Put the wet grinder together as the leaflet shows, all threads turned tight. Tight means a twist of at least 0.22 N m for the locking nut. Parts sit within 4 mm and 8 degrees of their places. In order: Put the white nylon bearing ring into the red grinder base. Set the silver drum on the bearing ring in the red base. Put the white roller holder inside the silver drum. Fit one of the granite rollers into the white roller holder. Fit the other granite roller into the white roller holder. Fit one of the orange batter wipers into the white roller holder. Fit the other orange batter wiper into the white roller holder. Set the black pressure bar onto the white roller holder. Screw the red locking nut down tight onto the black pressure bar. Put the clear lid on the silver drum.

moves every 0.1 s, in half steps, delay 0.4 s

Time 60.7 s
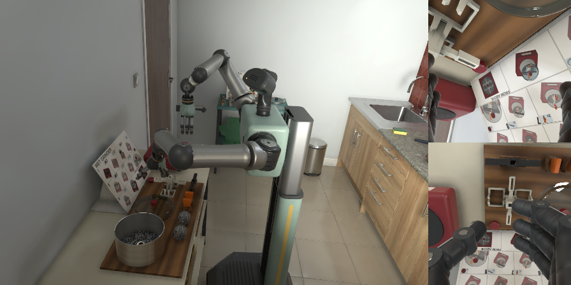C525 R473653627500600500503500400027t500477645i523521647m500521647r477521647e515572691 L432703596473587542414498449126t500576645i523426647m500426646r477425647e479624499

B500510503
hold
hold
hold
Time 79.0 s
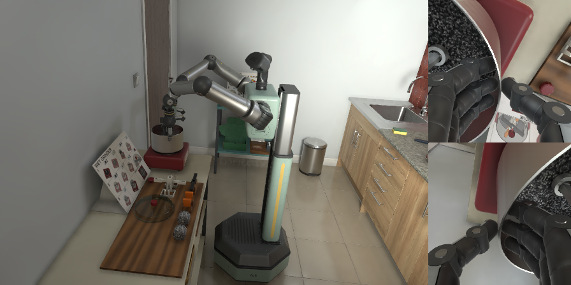C525 R432689731473596492524499403001t500490645i523511647m500509647r477511647e502595787 L443690684499600500524500403001t500510645i523488647m500491646r477488647e493594630

Lr500500501
Ri500499500r500499500
hold
Lr500501500
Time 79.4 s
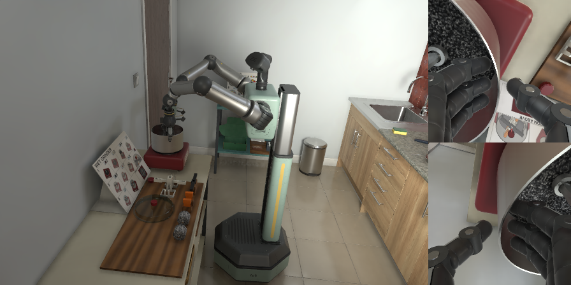C525 R432689731473596492524499403017t500482645i523518647m500517646r477518646e502595787 L444690683499600500524500403017t500517644i523481646m500483646r477482646e493594630

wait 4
R501500498 L502498501
hold
hold
hold
R504470499 L503472499
R505440504e514470494 L502446501
R509424518e525462506 L502438501
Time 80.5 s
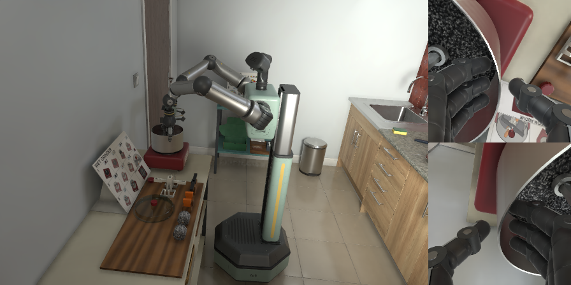C525 R431690731473596492524499403019t500481645i523517647m500518647r477517646e501595786 L443690684499600500524500403019t500519645i523482646m500482646r477482647e493594630

R517430539e530468524 L504450499
R525452573e538480552 L504472499
R531476600 L501490503
R536492614e547518590
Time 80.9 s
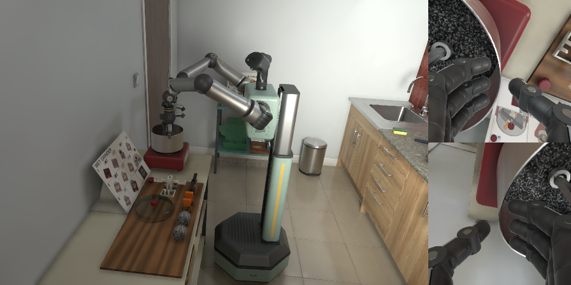C525 R432682732473596492524499403019t500481645i523517647m500518647r477517646e503592787 L443683684499600500524500403019t500519645i523482646m500482646r477482647e495591630

R537494616e550528589
R539492617
R540492613
R540492613e557536572
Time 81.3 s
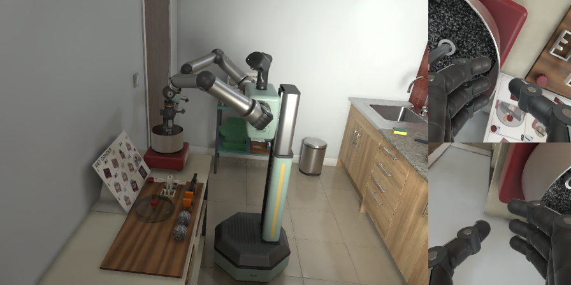C525 R437673749472596492524499403019t500481645i523517647m500518647r477517646e513587798 L443678684499600500524500403019t500519645i523482646m500482646r477482647e497588631

R539492615
R538494613
R537494604
R529494580
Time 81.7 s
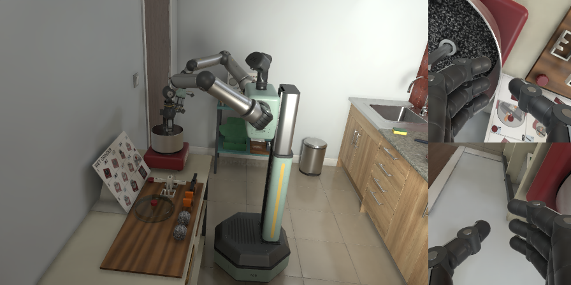C525 R445672775472596492524499403019t500481645i523517647m500518647r477517646e526593817 L443678684499600500524500403019t500519645i523482646m500482646r477482647e497588631

R522494555
R511496526
hold
hold
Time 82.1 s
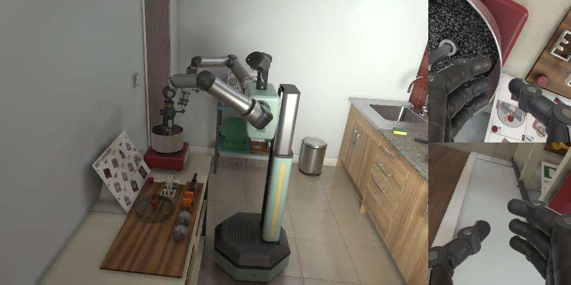C525 R453671798473596492524498403019t500481645i523517647m500518647r477517646e539601831 L443678684499600500524500403019t500519645i523482646m500482646r477482647e496588631

hold
hold
hold
hold
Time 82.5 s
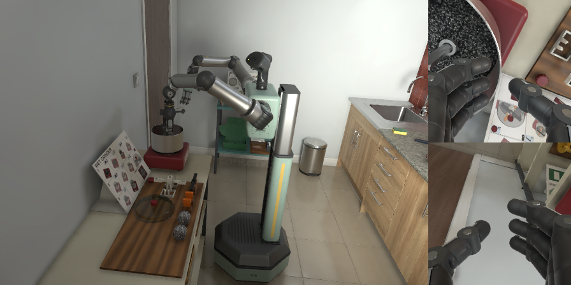C525 R454671804473596492524499403019t500481645i523517647m500518647r477517646e543603834 L443678684499600500524500403019t500519645i523482646m500482646r477482647e496588631

R503496497
hold
hold
hold
R503494499 L503496497
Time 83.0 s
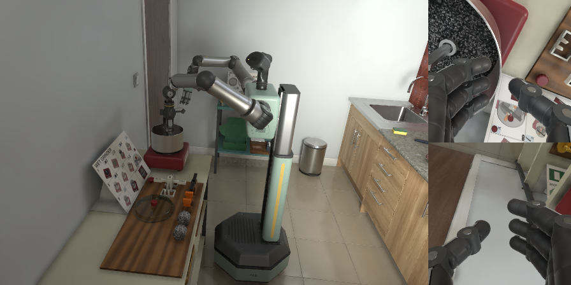C525 R455671804473596492524499403019t500481645i523517647m500518647r477517646e543603834 L443678684499600500524500403019t500519645i523482646m500482646r477482647e496588631

R503486499e497482495 L503486497e500488506
R503474497e497470495 L503474499e500476508
R503462497e495462496 L503464499e498466508
R503454497e495456496 L503454497e498460506
R501446496e493452496 L503446497e500456506
R503450497e495456496 L501450496e498458506
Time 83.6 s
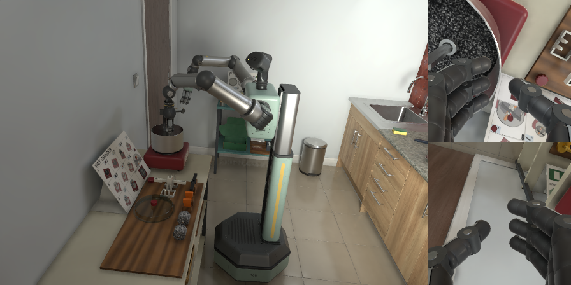C525 R455670804473596492524499403019t500481645i523517647m500518647r477517646e544602834 L443677684499600500524500403019t500519645i523482646m500482646r477482647e497586631

R503454499e494456498 L501456498e498460506
R503458499e494458498 L503460499e496462505
R501454498e495456496 L503454499e498460506
R503456497e495456496 L503456497e498462506
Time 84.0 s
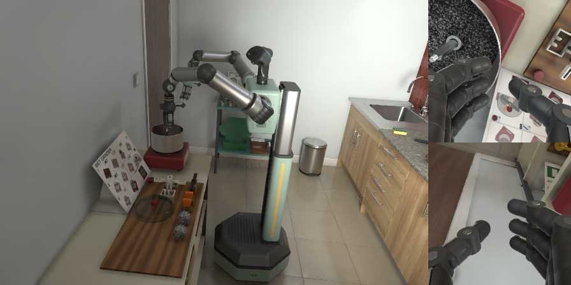C525 R455661804473596492524499403019t500481645i523517647m500518647r477517646e544593833 L444667684499600500524500403019t500519645i523482646m500482646r477482647e497578631

R503460497e494460498 L503460497e496464505
R503458497e494458498 L503460497e496462505
R503454499e494456498 L503454499e498460506
R503456499e495458496 L503456497e498462506
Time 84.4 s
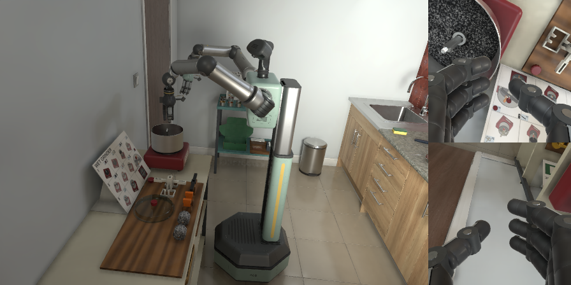C525 R454651804473596492524499403019t500481645i523517647m500518647r477517646e544584833 L443658684499600500524500403019t500519645i523482646m500482646r477482647e497568631

R503458497e494460498 L503460497e498464506
R503460497e494460498 L503464497e496464505
R503458497e494458498 L503460497e496464505
R503458499e494458498 L503458499e496462505
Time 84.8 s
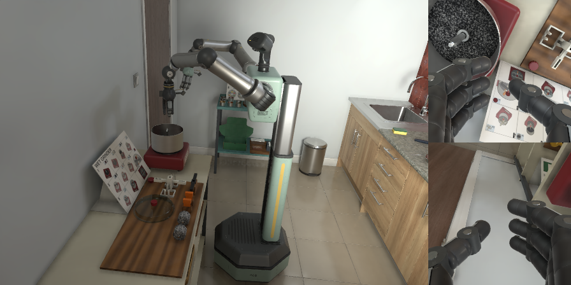C525 R455642804473596492524499403019t500481645i523517647m500518647r477517646e544575833 L443649684499600500524500403019t500519645i523482646m500482646r477482647e497559631

R503462497e494458498 L503462499e496464507
R503470497e494462498 L503470497e494468506
R503482497e494478498 L503484497e494482505
hold
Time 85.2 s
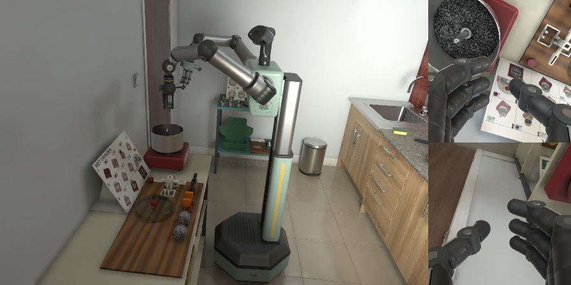C525 R455633804473596492524499403019t500481645i523517647m500518647r477517646e544566833 L443640684499600500524500403019t500519645i523482646m500482646r477482647e497551631

hold
hold
hold
hold
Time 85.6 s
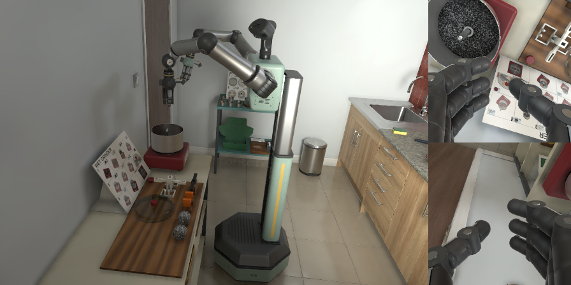C525 R455627804473596492524499403019t500481645i523517647m500518647r477517646e544559834 L443634684499600500524500403019t500519645i523482646m500482646r477482647e497544631

L505520477500502500500t500504500i500497500m500497500r500496500
L508548454502506501500t500508500i500493500m500493500r500493500
L511574432503510499500t500511500i500490500m500490500r500490500
L510586421503512499500t500511500i500489500m500489500r500489500
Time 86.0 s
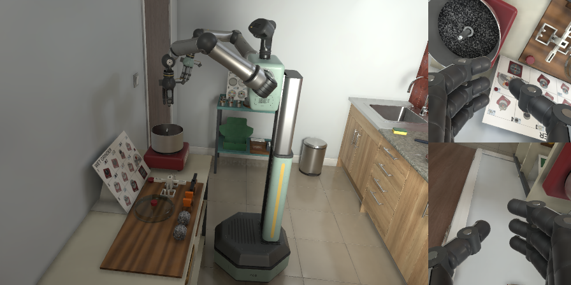C525 R455628804473596492524499403019t500481645i523517647m500518647r477517646e544559834 L443634684499600500524500403019t500519645i523482646m500482646r477482647e497544631

L512596416502514501500e489560429
R503498499 L513596418502514501500e490572424
L516598417502514501500e494580425
L514594416502514501500e501580429
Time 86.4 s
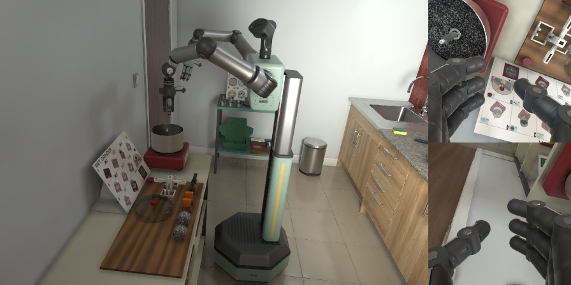C525 R455628804473596492524499403019t500481645i523517647m500518647r477517646e544559834 L445646674499600501519501402033t500526645i523475646m500475646r477475647e496548623

L514594416502514501500e507574437
L514594416502512501500e512576441
L513594418502512501500e513570452
L511596418502514501500e519568452
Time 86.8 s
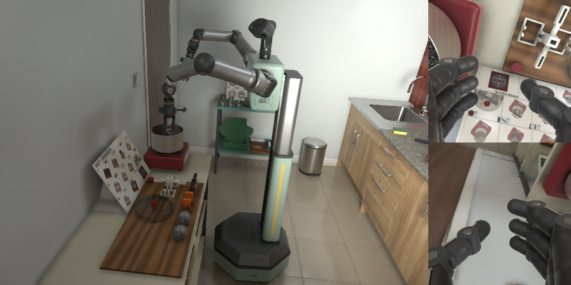C525 R455628804473596492524499403019t500481645i523517647m500518647r477517646e544559834 L447668656499600502508502400045t500532645i523469646m500469647r477469647e494562607

L511594418502514501500e518566462
L512590422502512501500e517558466
L509570438502510501500
L507550456502508501500
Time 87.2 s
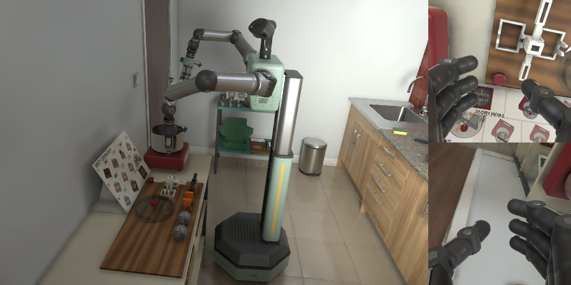C525 R455627804473596492524499403019t500481645i523517647m500518647r477517646e544559834 L449688638500600504498504400046t500532645i523469646m500469647r477469647e497578593

L504522480e502520494
Le503514497
hold
L502496501
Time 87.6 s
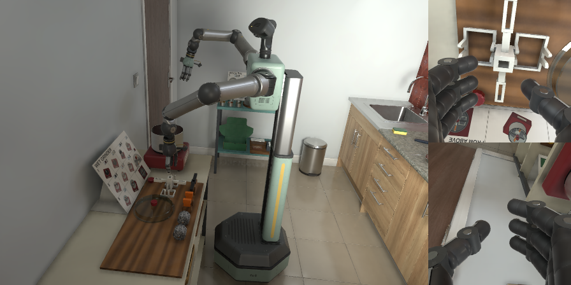C525 R455627803473596492524499403019t500481645i523517647m500518647r477517646e544559834 L451706624501600505490505401046t500532645i523469646m500469647r477469647e501590586

hold
hold
L501522503
L501546504499500502500
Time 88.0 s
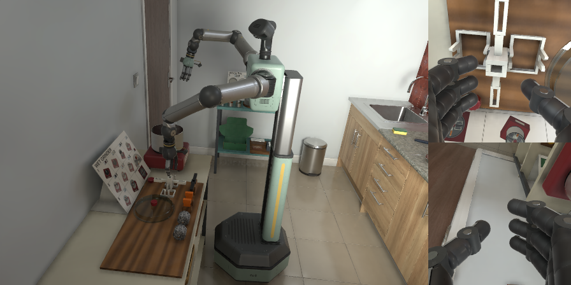C525 R455628804473596492524499403019t500481645i523517647m500518647r477517646e544559834 L451708622500600505489505401046t500532645i523469646m500469647r477469647e503593584

L501562503
L499564502t500499500i500501500m500502500r500502500
L499550502t500498500m500501500
L502536501t500492498i500504499m500504499r500505499
L502516501t500498500i500502500m500502500r500502500
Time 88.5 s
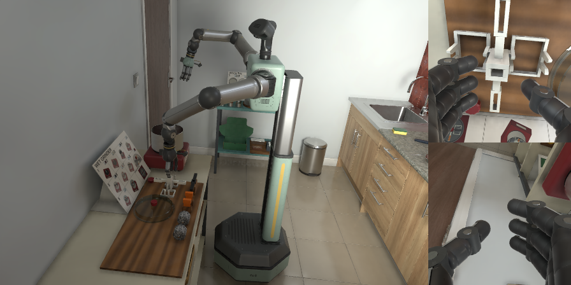C525 R455627804473596492524499403019t500481645i523517647m500518647r477517646e544559834 L451713623500600505489505401046t500532645i523469646m500469647r477469647e501596586

Lt500494499i500503500m500504500r500504499
Lt500502501i500500501m500500501r500499500
Lt500500501m500501500r500501500
Lt500497501i500503500m500503500r500504500
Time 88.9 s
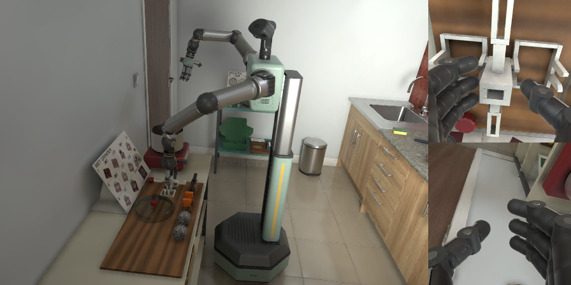C525 R454628804473596492524499403019t500481645i523517647m500518647r477517646e544559834 L450724623500600505489505401043t500530645i523470646m500470646r477471647e499603590

Lt500493500i500507500m500507500r500508500
Lt500490500i500511500m500510500r500511500
Lt500489500i500512500r500511500
Lt500498499i500500499m500501499r500499500
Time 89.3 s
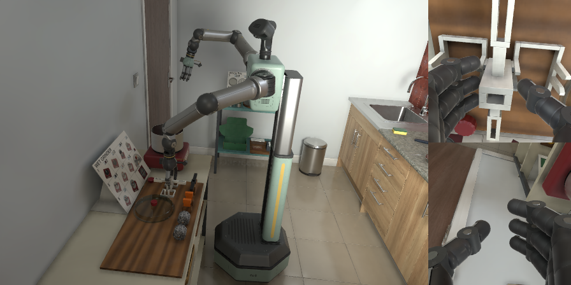C525 R455627804473596492524499403019t500481645i523517647m500518647r477517646e544559834 L451725623500600505489505401038t500528645i523471647m500473647r477473646e499603590

Lt500488495i500503498m500507497r500502498
Lt500478489i500507496m500514495r500507496
L502500501t500473486i500512496m500518494r500512495
Lm500520493e490496512
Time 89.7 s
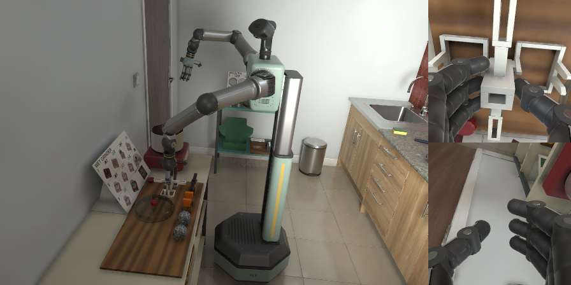C525 R455627804473596492524499403019t500481645i523517647m500518647r477517646e544559834 L450725623500600505489505401026t500521645i523482647m500477648r477484646e499603590

Lt500474487i500511496m500523492r500512496
hold
hold
L503466499
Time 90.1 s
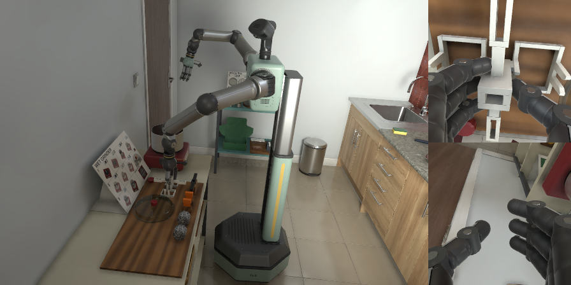C525 R454627803473596492524499403019t500481645i523517647m500518647r477517646e544559834 L451725623500600505489505401024t500518643i523484645m500476647r477484645e499603590

L502434501
L501410504
L503402511
L495392528
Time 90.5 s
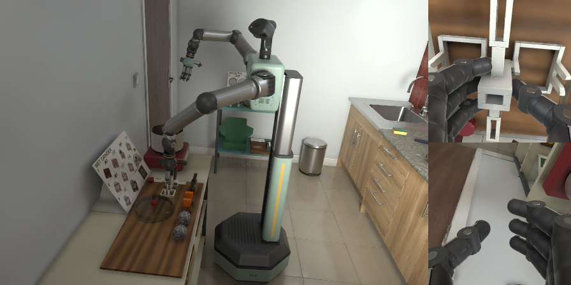C525 R455628804473596492524499403019t500481645i523517647m500518647r477517646e544559834 L451725623500600505489505401024t500518643i523484645m500476647r477485645e499602590

L494390546e491444514
L491386562e483444526
L491386568e481444534
L490388572
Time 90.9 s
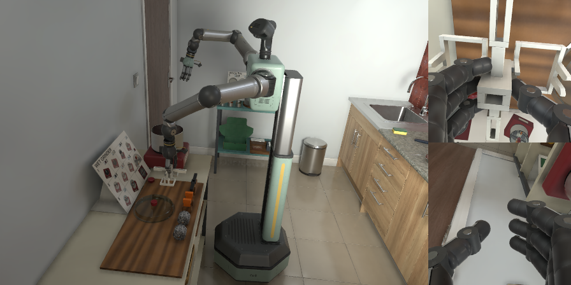C525 R455627803473596492524499403019t500481645i523517647m500518647r477517646e544559834 L450705625499600505489505401024t500518643i523484645m500476647r477485645e502593585

L491392577
L488406591
L486432605501500498500
L482460618e455482597
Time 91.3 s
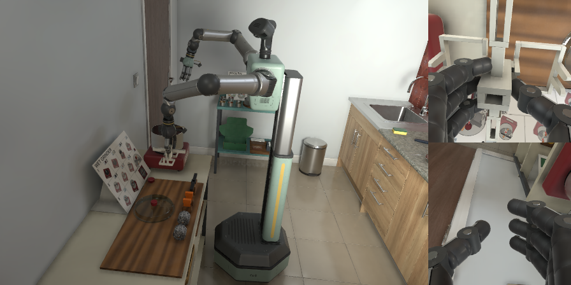C525 R454628804473596492524499403019t500481645i523517647m500518647r477517646e544559834 L448681638499600505489505401024t500518643i523484645m500476647r477485645e500581588

L481482628e456492608
L483496629502500501500e461502611
L483502627e468508616
L484506625e474514622
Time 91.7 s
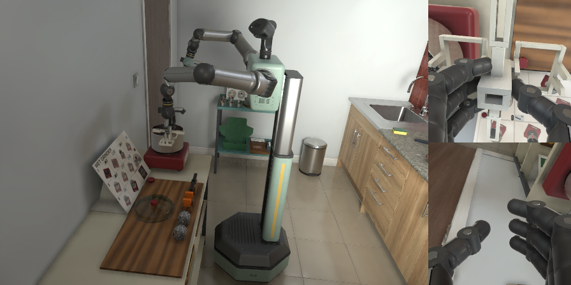C525 R455627803473596492524499403019t500481645i523517647m500518647r477517646e544559834 L445664659500600505489505401024t500518643i523484645m500476647r477485645e494572600

L484508617e483518620
L488506593e492520600
L492504565e498516573
L497500530e501508538
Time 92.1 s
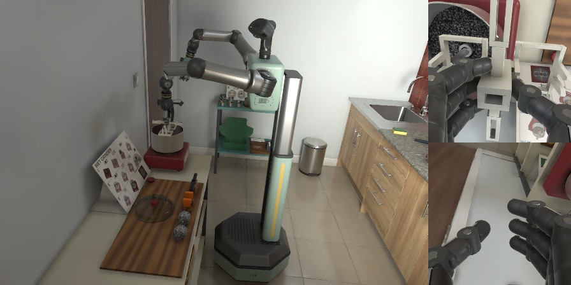C525 R454628804473596492524499403019t500481645i523517647m500518647r477517646e544559834 L440663688501600506489506401024t500518643i523484645m500476647r477485645e486571624

Lt500475488e501502517
hold
hold
hold
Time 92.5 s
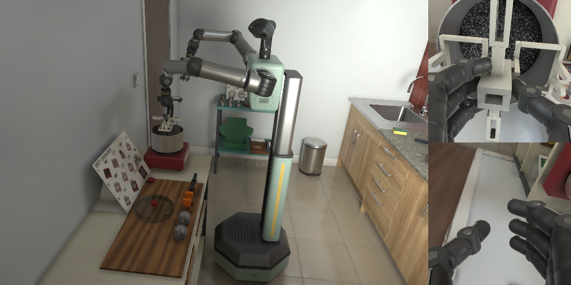C525 R454628804473596492524499403019t500481645i523517647m500518647r477517646e544559834 L437665706500600506489506401024t500518643i523484645m500476647r477485645e484574645

hold
L504514501502498501500
L504528501504498501500
L503532497504500501500
